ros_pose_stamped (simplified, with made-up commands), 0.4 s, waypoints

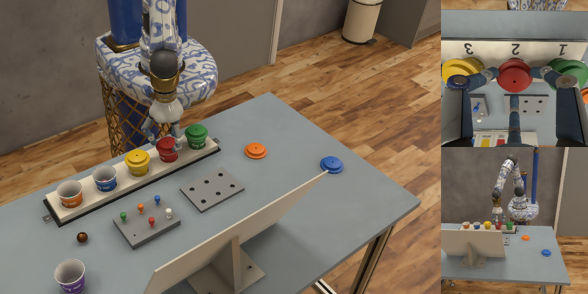R 383 -174 91, 0 -1 -100, 48 88 0, 60, tips 0 -38 146, 33 19 147, -33 19 147. Base. Camera 1257 -663 949, -59 46 -66, 59 81 4
pose: {position: {x: 0.3826, y: -0.1738, z: 0.0907}, orientation: {x: 0.247, y: 0.969, z: -0.003, w: 0.002}}
gripper: {position: 0.0601}
thumb: {thumb_x: 0.0000, thumb_y: -0.0382, thumb_z: 0.1462}
index: {index_x: 0.0329, index_y: 0.0188, index_z: 0.1466}
middle: {middle_x: -0.0331, middle_y: 0.0189, middle_z: 0.1466}
base: {forward: 0.0000, left: 0.0000, turn_left: 0.000}

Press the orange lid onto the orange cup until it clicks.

pose: {position: {x: 0.4011, y: -0.1310, z: 0.1142}, orientation: {x: 0.246, y: 0.969, z: -0.003, w: 0.002}}
gripper: {position: 0.0859}
thumb: {thumb_x: 0.0000, thumb_y: -0.0512, thumb_z: 0.1462}
index: {index_x: 0.0439, index_y: 0.0258, index_z: 0.1465}
middle: {middle_x: -0.0441, middle_y: 0.0259, middle_z: 0.1466}
